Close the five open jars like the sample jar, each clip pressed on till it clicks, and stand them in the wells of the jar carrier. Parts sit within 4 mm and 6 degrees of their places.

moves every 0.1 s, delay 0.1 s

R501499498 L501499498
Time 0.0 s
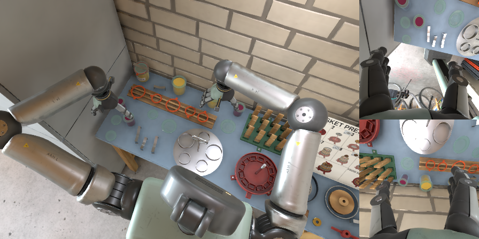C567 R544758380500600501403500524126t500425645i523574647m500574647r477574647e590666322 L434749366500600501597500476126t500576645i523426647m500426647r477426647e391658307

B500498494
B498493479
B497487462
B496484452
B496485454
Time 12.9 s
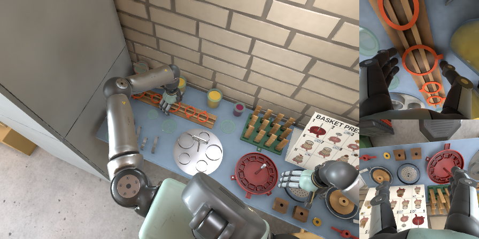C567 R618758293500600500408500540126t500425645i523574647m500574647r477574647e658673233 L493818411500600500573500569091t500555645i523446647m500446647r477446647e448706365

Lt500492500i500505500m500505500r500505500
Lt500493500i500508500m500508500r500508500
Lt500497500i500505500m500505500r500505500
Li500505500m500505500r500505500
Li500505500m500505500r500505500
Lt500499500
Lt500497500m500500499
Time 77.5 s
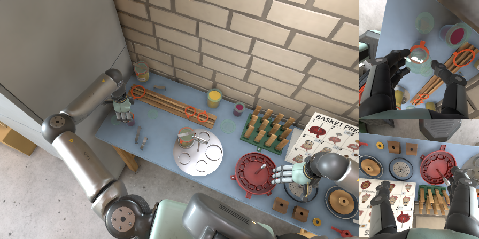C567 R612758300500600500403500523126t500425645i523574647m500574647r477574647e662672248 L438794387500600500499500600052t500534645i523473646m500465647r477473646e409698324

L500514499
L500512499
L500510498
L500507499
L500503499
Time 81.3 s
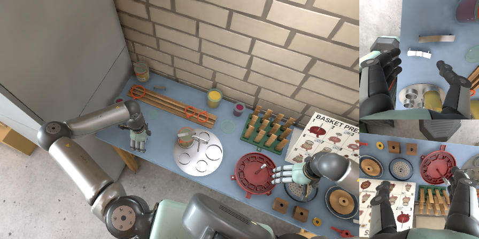C567 R612758300500600500403500523126t500425645i523574647m500574647r477574647e662673248 L458806357500600500525500597078t500548645i523453646m500453647r477453646e404702320

L499515499501506500500
L499520499500505500500e505503506
L499520499
L500516499
L500511498
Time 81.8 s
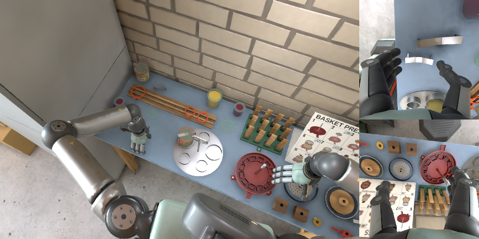C567 R612757300500600500403500523126t500425645i523574647m500574647r477574647e662672248 L458815357500600500531500595078t500548645i523453646m500453647r477453646e406704322

L500505499
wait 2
Lt500499500i500502500m500502500r500502500
Lt500495500i500506500m500505500r500505500
Lt500492500i500509500m500509500r500509500
Lt500489500i500511500m500511500r500511500
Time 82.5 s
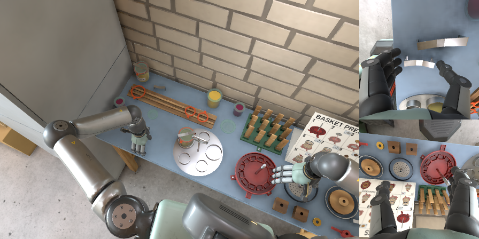C567 R612758300500600500403500523126t500425645i523574647m500574647r477574647e662672248 L458818357500600500531500595075t500548645i523455646m500455647r477455646e406706322

Lt500491500i500505500m500505500r500505500
Lt500496500i500505500m500505500r500505500
Lt500499500i500501500m500502500r500501500
Lt500495499i500502500m500505500r500503500
Lt500491498i500504499m500507499r500504499
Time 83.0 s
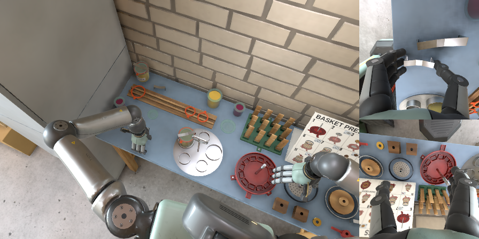C567 R612758300500600500403500523126t500425645i523574647m500574647r477574647e662672248 L458818357500600500531500595061t500540645i523464646m500462647r477464647e406706322

Lt500490498
Lt500489499i500506500m500510499r500505500
Lt500490499m500512499r500504500
L500498499i500504500r500504500
L500491499t500492499i500502500m500511499r500502500
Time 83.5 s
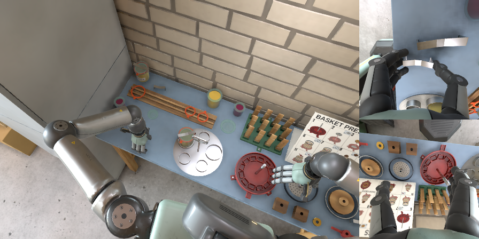C567 R612758300500600500403500523126t500425645i523574647m500574647r477574647e662672248 L458818357500600500531500595058t500536645i523470646m500460647r477470646e406706322

L500483499t500495499i500499500m500510499r500499500
L498472502500499500500t500497500m500509499
L495464508500497500500t500498500i500497500m500508499r500498500
L488461519500496500500t500498500r500498500
L481464530500495500500t500498500m500507500
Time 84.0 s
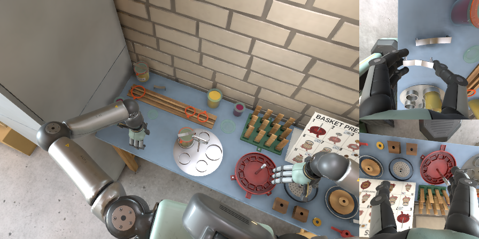C567 R612758300500600500403500523126t500425645i523574647m500574647r477574647e662672248 L456805359500600500528500596059t500538645i523469646m500461647r477469646e404702319

L476472538500493500500t500496499m500509499
L474480542500493500500t500494499i500501500m500510499r500501500
L475487540500495500500t500491499i500502500m500511499r500502500e512491511
L479491534500496501500
L484493526501497501500
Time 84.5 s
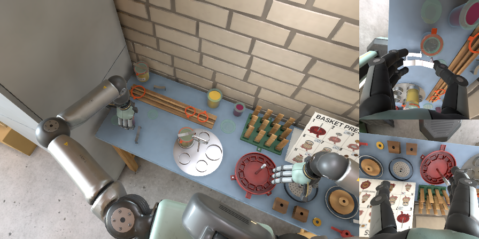C567 R612758300500600500403500523126t500425645i523574647m500574647r477574647e662672248 L442793380501600500518500598059t500538645i523469646m500461647r477470646e405697321

L490496516t500493499m500509499
L495497508t500496499i500499500m500508499r500499500
Lt500497499r500498500
L499499499i500498500m500507499
Lt500497500
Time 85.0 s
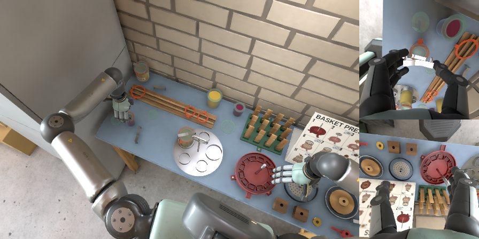C567 R612758300500600500403500523126t500425645i523574647m500574647r477574647e662672248 L438791387500600500516500599059t500538645i523470646m500461647r477469646e409696324

Lt500495500i500500501m500509499
Lt500492499i500502500m500510499r500502500
L501503499t500490499i500503500m500511499r500503500
L500509500
L500515500500499500500t500492499i500501500m500509499r500501500
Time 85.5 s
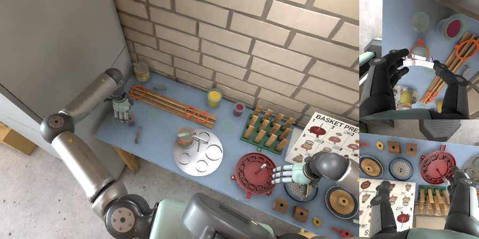C567 R612758300500600500403500523126t500425645i523574647m500574647r477574647e662672248 L438793387500600500516500599059t500537645i523470646m500461647r477470646e408696324

L500517499t500495499i500499500m500508499r500499500
L500515499500500500500t500497499i500498500r500498500
L500510499t500498500i500497500m500507499r500497500
L500506499
Lm500507499
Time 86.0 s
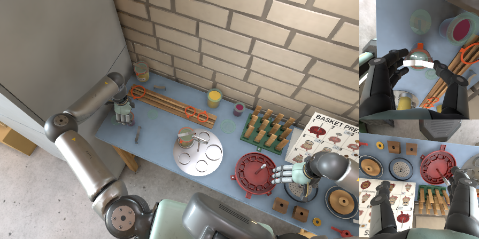C567 R612758300500600500403500523126t500425645i523574647m500574647r477574647e662672248 L438800387500600500516500599059t500538645i523469646m500461647r477469646e410699325

Lt500493499i500501500m500509499r500501500
Lt500490499i500503500m500511499r500503500
Lt500489499
Lt500495500i500501500m500506500r500501500
Lt500501500i500498500m500501500r500498500
Lt500502500i500497500m500500499r500497500
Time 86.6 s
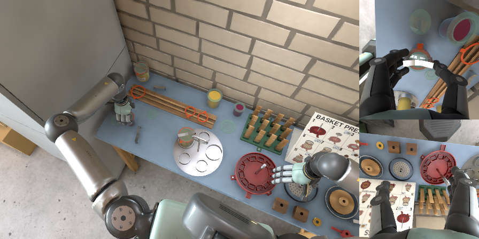C567 R612758300500600500403500523126t500425645i523574647m500574647r477574647e662672248 L438801387500600500516500599059t500537645i523471646m500461647r477471646e410700325

Lt500502500i500497500m500500499r500497500
Lt500502500i500497500m500499500r500497500
Lt500502500i500497500r500497500
Lt500506500i500494500m500495500r500494500
Lt500506500i500490500m500495500r500490500
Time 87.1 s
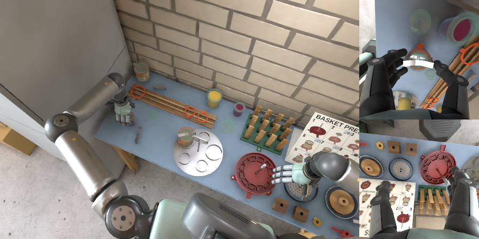C567 R612758300500600500403500523126t500425645i523574647m500574647r477574647e662672248 L438801387500600500516500599064t500540645i523466646m500459647r477466646e410700325

Lt500504500m500496500
Lm500499500
Lm500501500r500497501
hold
L500497499
L500493499m500501500
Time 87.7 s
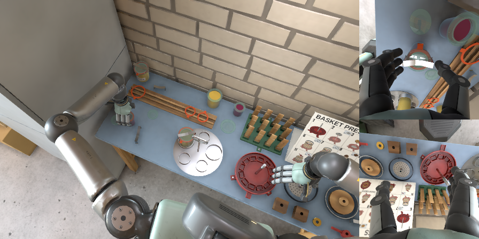C567 R612758300500600500403500523126t500425645i523574647m500574647r477574647e662672248 L438801387500600500516500599072t500545645i523457646m500455647r477457646e410700325

L500489498
L500488497500501500500
L500489497
L500492498500501500500
hold
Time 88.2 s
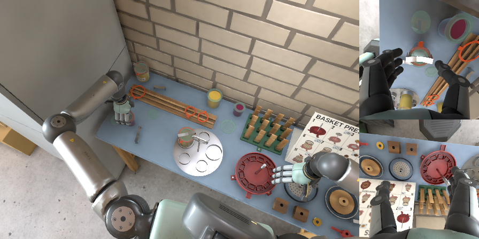C567 R612758300500600500403500523126t500425645i523574647m500574647r477574647e662672248 L438796386500600500516500599071t500545645i523457646m500456647r477456647e409698324

L500498499
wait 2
Lt500497500i500504501m500504500r500503500
Lt500493500i500507501m500507500r500507500
Lt500490500i500511500m500510500r500510500
Lt500488500i500512500m500511500r500511500
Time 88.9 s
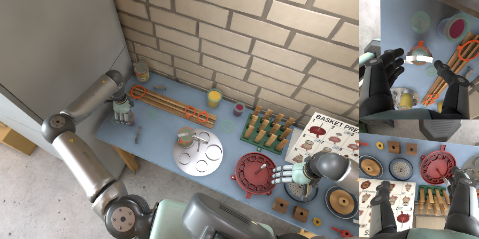C567 R612758300500600500403500523126t500425645i523574647m500574647r477574647e662672248 L438795386500600500517500599063t500541645i523461647m500460647r477460647e409698324

Lt500488500i500512500m500512500r500512500
Lt500496499i500502499m500502499r500502499
Lt500483495i500509498m500509498r500509498
Lt500498500i500502500m500502500r500502500
Lt500497501i500503501m500504501r500504501
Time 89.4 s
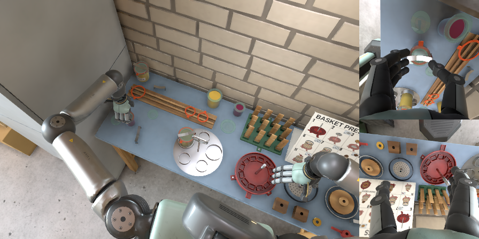C567 R612758300500600500403500523126t500425645i523574647m500574647r477574647e662672248 L438795386500600500517500599037t500526644i523474646m500472646r477472646e409698324

Lt500495500i500503500m500502500r500503500
Lt500481494i500510498m500510498r500510498
Lt500499500i500501500m500501500r500501500
L500502499t500505502i500497501
L500506499500499500500t500511503
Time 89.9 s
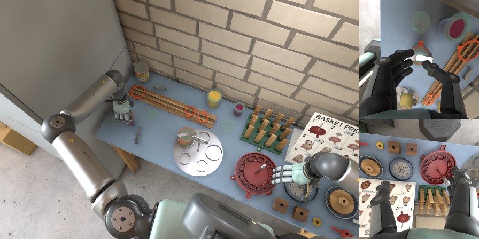C567 R612758300500600500403500523126t500425645i523574647m500574647r477574647e662672248 L438795386500600500517500599022t500518643i523480646m500478646r477478646e409698324

L500510499500498500500
L500510499
L500512498
L500514498t500504501
L499514498t500505502m500498502
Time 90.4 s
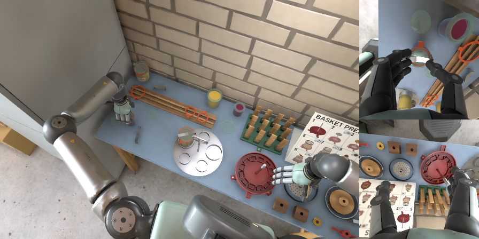C567 R612758299500600500403500523126t500425645i523574647m500574647r477574647e662672248 L439797387500600501515499599030t500523643i523475647m500476645r477475647e409699325

L499514498t500506502
Lt500507503
Lm500498503
Lt500508504
L499511498t500513503i500496500m500493503r500496500
L499504499t500519503i500492500m500488503r500492500
L499500499t500525502i500489500m500481503r500489500
L499496499t500530501i500488500m500474502r500488500
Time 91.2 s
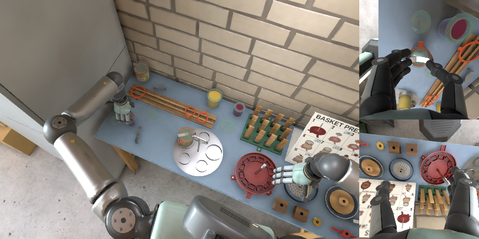C567 R612758299500600500403500523126t500425645i523574647m500574647r477574647e662672248 L439797386500600501515499599030t500525644i523472647m500477646r477472647e409699325

L499495498t500533499i500488500m500468501r500488500
L500495498t500512499i500490500m500480498r500489500
L500496498t500499500m500496499r500493500
Lt500493500m500506499
L500500499t500493500
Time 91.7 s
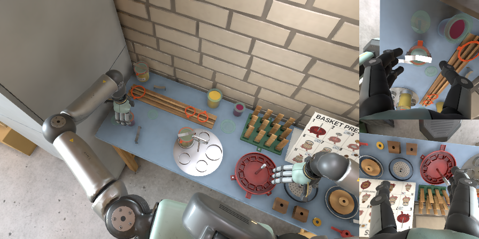C567 R612757300500600500403500523126t500425645i523574647m500574647r477574647e662672248 L438796387500600500515500599089t500554645i523457647m500447647r477456647e409698324

L500501499m500505500
L500503499
L500505499
L500507499m500501500
L500509499
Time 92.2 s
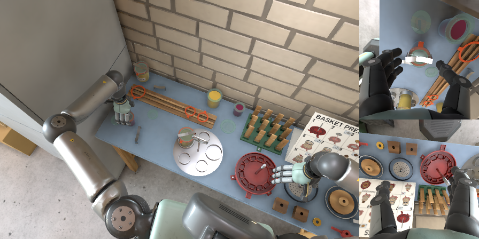C567 R612757300500600500403500523126t500425645i523574647m500574647r477574647e662672248 L438797387500600500515500599075t500547645i523456647m500454647r477455647e409699324

L500510499e503501503
L500511499
L501509499
L501507498
L500504499
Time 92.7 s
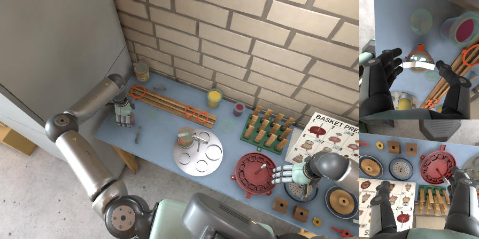C567 R612758300500600500403500523126t500425645i523574647m500574647r477574647e662672248 L438803387500600500515500599075t500547645i523456647m500455647r477455647e410700326

hold
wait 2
Lt500497500i500503500m500503500r500503500
Lt500493500i500507500m500507500r500507500
Lt500490500i500510500m500510500r500510500
Lt500488500i500511500m500512500r500511500
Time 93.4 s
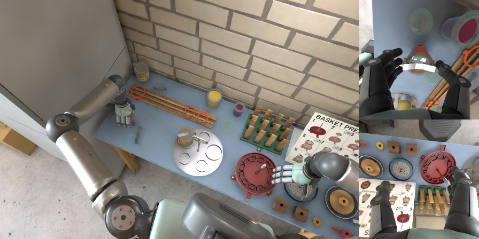C567 R612758300500600500403500523126t500425645i523574647m500574647r477574647e662672248 L438804387500600500515500599070t500545645i523458647m500457647r477458647e410701326

Lt500488500i500512500m500512500r500512500
Lt500499500i500500499m500501500r500500499
Lt500494499i500500499m500504499r500500499
Lt500489498i500500499m500507499r500500499
Lt500487497i500503499m500508498r500503499
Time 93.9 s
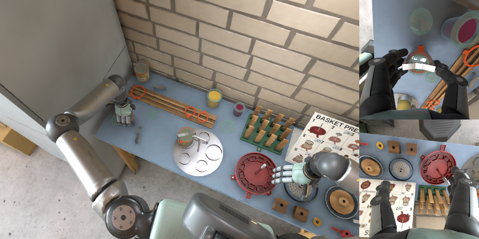C567 R612758300500600500403500523126t500425645i523574647m500574647r477574647e662672248 L438804387500600500515500599060t500539645i523468646m500461647r477467646e410701326

Lt500486497i500505499m500511498r500505499
Lt500487498i500505500m500513499r500505500
Li500505500m500515498
L501498498m500516498
L501496499t500487498m500515498
L500492499
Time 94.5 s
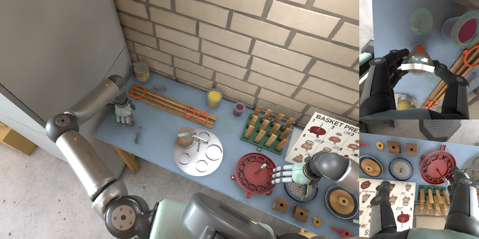C567 R612758300500600500403500523126t500425645i523574647m500574647r477574647e662672248 L438804387500600500515500599058t500537645i523471646m500461647r477471646e410701326

L500487500
L501486499
L501486499
L500490499
L500494499
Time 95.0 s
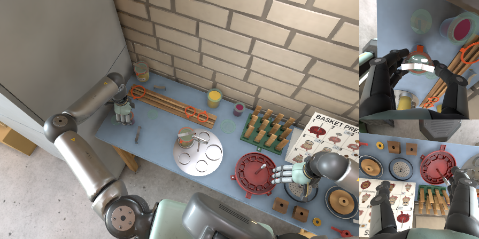C567 R612758300500600500403500523126t500425645i523574647m500574647r477574647e662672248 L438800387500600500515500599058t500536645i523471646m500461647r477471646e409699325

hold
hold
L500491499
L502485497
L510482490500497500500
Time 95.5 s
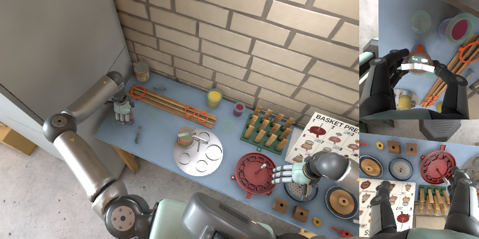C567 R612758300500600500403500523126t500425645i523574647m500574647r477574647e662672248 L438797387500600500515500599058t500536645i523471646m500461647r477471646e409698324

L519484482500494500500
L528488474500489500500
L533493468500485500500
L533496468500483500500e502498501
L532497469500483500500e504497503
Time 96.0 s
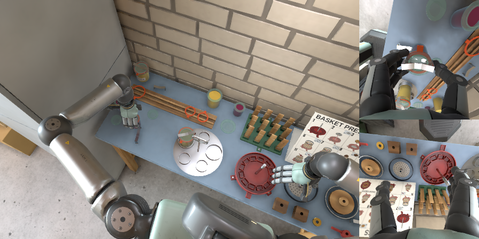C567 R612758300500600500403500523126t500425645i523574647m500574647r477574647e662672248 L450791377500600500500500600058t500536645i523471646m500461647r477471646e406697322

L530497472500483500500
L528498473499482500500e508497507
L526499475499482500500e510492508
L526499475500482500500e510493508
L526498475500483500500e509497508
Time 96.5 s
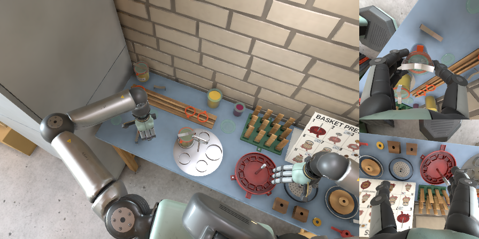C567 R612758300500600500403500523126t500425645i523574647m500574647r477574647e662672248 L466791362500600500467500594058t500536645i523471646m500461647r477471646e409695324

L527498475500482499500e511499509
L527499475499482499500e515498511
L528499476499483500500
L531500477500482500500e525493516
L532501478500482500500e530491517
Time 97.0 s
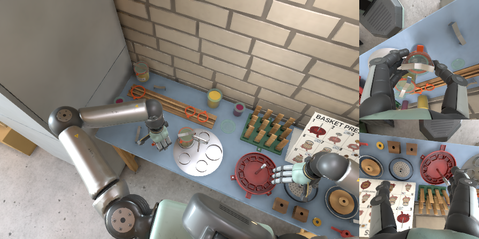C567 R612758300500600500403500523126t500425645i523574647m500574647r477574647e662672248 L481791350500600500438500579058t500536645i523471646m500461647r477471646e416694330

L535501479500482500500e533495518
L539503480500483500500e539500520
L537503484500486500500e538504518
L533503489500489499500e535503513
L525503492500492499500
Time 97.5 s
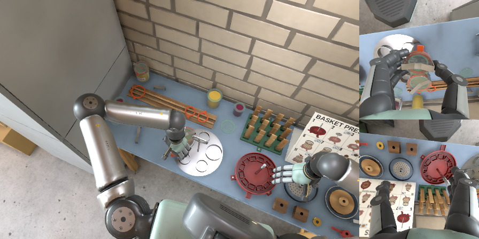C567 R612758300500600500403500523126t500425645i523574647m500574647r477574647e662672248 L501793340499600500417499556058t500536645i523471646m500461647r477471646e435692340

L517501495500495499500
L508500497
L501499499
L499498499500500500500
hold
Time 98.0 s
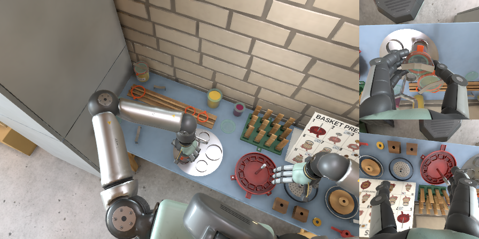C567 R612758300500600500403500523126t500425645i523574647m500574647r477574647e662673247 L510794338500600500413500549058t500536645i523471646m500461647r477471646e443693343

hold
hold
hold
L498499499
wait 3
L498503500
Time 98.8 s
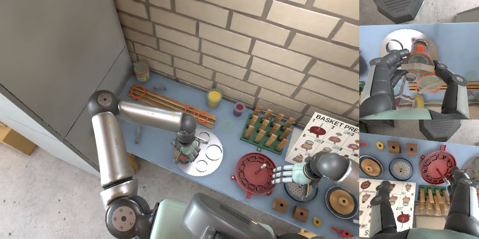C567 R612758300500600500403500523126t500425645i523574647m500574647r477574647e662673247 L509794338500600500413500549058t500536645i523471646m500461647r477471646e443693343

L497508500
L498512500
L499513499
L499512499
L499510499i500504499r500503499
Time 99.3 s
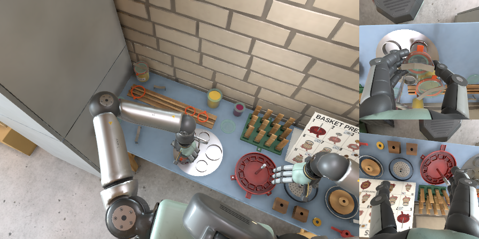C567 R612758300500600500403500523126t500425645i523574647m500574647r477574647e662673247 L509799339500600500413500549058t500536645i523471646m500461647r477471646e443696344

L499507498
L499504499
L500501499
hold
hold
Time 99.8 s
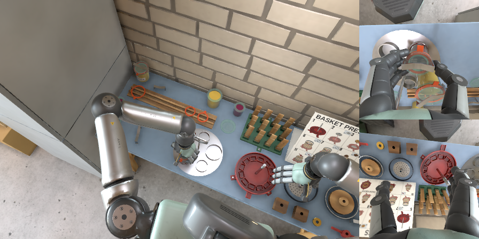C567 R612758300500600500403500523126t500425645i523574647m500574647r477574647e662673247 L509803339500600500413500549058t500536645i523471646m500461647r477472646e444699344

hold
L499501499t500494499i500502499m500507499r500501499
Lt500499500i500500501m500500501r500500501
Lt500501500i500499500m500499500r500499500
Li500499500m500499500
Lt500501500i500499500m500499500r500499500
Li500498500m500499500r500498500
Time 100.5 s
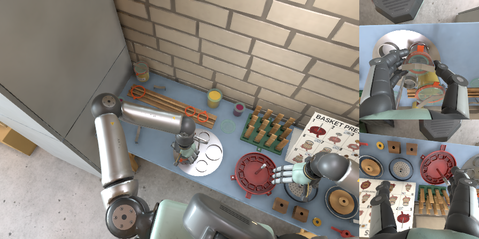C567 R612758300500600500403500523126t500425645i523574647m500574647r477574647e662673248 L509803339500600500413500549061t500538645i523470646m500459647r477471646e444699344

Lt500505500i500495500m500495500r500494500
Lt500509500i500487501m500490500r500487501
Lt500513500i500485501m500488500r500484501
Lt500509500i500486500r500486500
Lt500505500m500497500
Lm500501500r500496500
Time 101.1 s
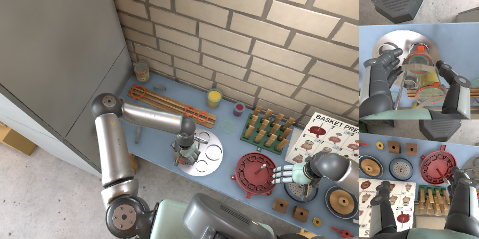C567 R612758300500600500403500523126t500425645i523574647m500574647r477574647e662673247 L509804339500600500413500549083t500549645i523456647m500448647r477456647e444699344

L499495500m500502499
L499488500m500503499
L498477499500497500500m500503500
L496467500500493500500m500502500e493477495
L489463502500488500500e487469491
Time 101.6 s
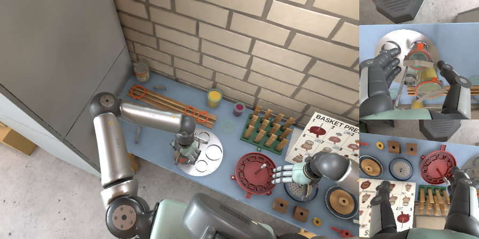C567 R612758300500600500403500523126t500425645i523574647m500574647r477574647e662673247 L509799339500600500412500547082t500550645i523452646m500450646r477452647e442696344

L479464503500484500500e478468486
L472474507500482500500
L469488513500481500500
L475499520499481501500
L487502528500481501500
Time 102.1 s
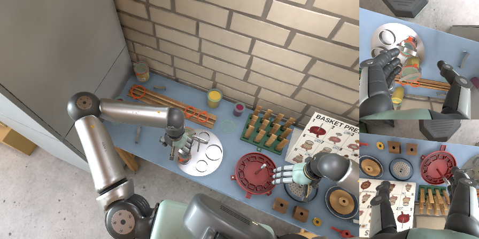C567 R612758299500600500403500523126t500425645i523574647m500574647r477574647e662672248 L499784341500600501403500523081t500550645i523451646m500451647r477452647e430685336

L499503531500481500500
L506504530500481500500e512502506
L510503529500480500500
L511502528501481500500
L512503527501481500500
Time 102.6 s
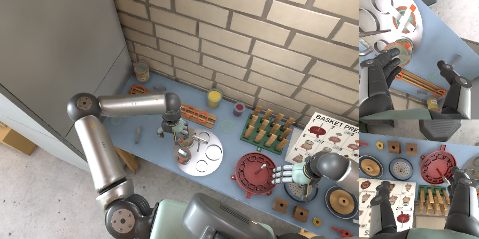C567 R612758300500600500403500523126t500425645i523574647m500574647r477574647e662673248 L496786358500600499401500483081t500550645i523451646m500451647r477452647e431687337

L512504527501481500500
L513503527501481500500
L513503527500481500500
L513503527500481500500e524504508
L512503527501481500500e524504507
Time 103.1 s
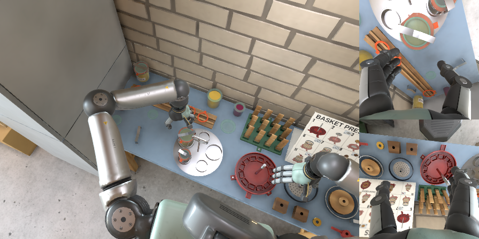C567 R612758300500600500403500523126t500425645i523574647m500574647r477574647e662673248 L502787372500600500412500452081t500550645i523451646m500451647r477452647e442690342

L513504529501481500500e527507507
L514506530501481500500
L514510531501481500500
L514514531501481500500
L513521528501482500500
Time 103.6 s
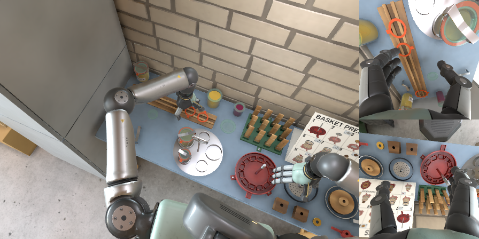C567 R612758300500600500403500523126t500425645i523574647m500574647r477574647e662672247 L510791390500600499438499422081t500550645i523451646m500451647r477452647e456695346

L511528522501484500500
L506528513501488500500
L501523506501492500500
L499514501501496500500
L499506499
